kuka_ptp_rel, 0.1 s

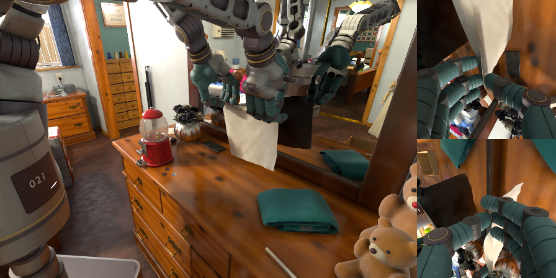R joints -1 69 42 63 124 -43 -1, 930 248 306, 33 45 -83, -59 -59 -56, 0, tips 0 -6 227, 37 1 229, 0 20 237, -37 21 234. L joints -19 33 -31 111 -68 29 85, 738 432 291, 33 44 -84, -73 -44 -52, 0, tips 0 9 228, 37 -28 235, 0 -16 231, -37 -27 235. Torso joints 226. Camera 748 -547 562, -7 90 -42, 100 7 -1

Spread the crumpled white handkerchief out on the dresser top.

R: PTP_REL {A1 1.22, A2 -0.88, A3 -0.57, A4 2.92, A5 -0.72, A6 1.71, A7 1.09}
L: PTP_REL {A1 -1.45, A2 0.73, A3 -1.17, A4 1.64, A5 -2.27, A6 -1.25, A7 3.59}
